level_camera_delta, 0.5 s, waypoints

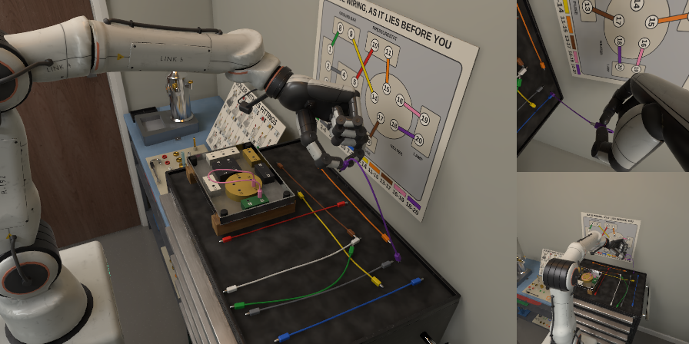R 170 466 633, 32 57 -75, 91 2 40, 0, tips 24 52 154, 26 79 157, 9 63 89, -15 61 80, -31 60 72. Base. Camera 740, 0 60 80, 100 0 0

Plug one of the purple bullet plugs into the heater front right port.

R453535542501486499500t501502499i500498499m500499505r500499504l501498504 B500500500
